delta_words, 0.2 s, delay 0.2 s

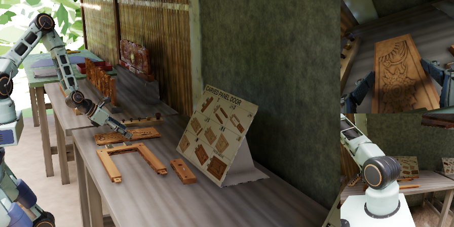R -233 659 2122, 74 63 21, 28 -1 -96, 123. Base. Camera 686, -1 26 96, 100 5 0

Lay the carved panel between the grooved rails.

R right 3 up 28 near 14 cw 3 close 10 B500500500
